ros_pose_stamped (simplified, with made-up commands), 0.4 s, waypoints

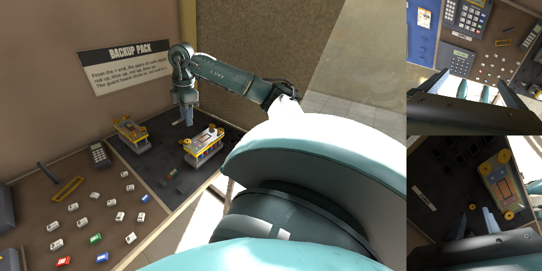R 416 -410 122, 0 0 -100, -91 42 0, 38. L 467 105 283, 0 0 -100, 0 -100 0, 110. Base. Head -53 39. Camera 81 -68 435, 47 -62 -63, -80 -61 0
right_pose: {position: {x: 0.4158, y: -0.4098, z: 0.1223}, orientation: {x: -0.539, y: 0.843, z: 0.000, w: 0.000}}
right_gripper: {position: 0.0383}
left_pose: {position: {x: 0.4671, y: 0.1047, z: 0.2831}, orientation: {x: 1.000, y: 0.001, z: 0.000, w: 0.000}}
left_gripper: {position: 0.1100}
base: {forward: 0.0000, left: 0.0000, turn_left: 0.000}
head: {pan: -0.921, tilt: 0.686}

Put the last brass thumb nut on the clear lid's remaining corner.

right_pose: {position: {x: 0.4338, y: -0.3959, z: 0.0634}, orientation: {x: -0.792, y: 0.611, z: -0.001, w: 0.000}}
left_pose: {position: {x: 0.4671, y: 0.1046, z: 0.2830}, orientation: {x: 1.000, y: 0.001, z: 0.000, w: 0.000}}
base: {forward: 0.0002, left: 0.0000, turn_left: 0.000}
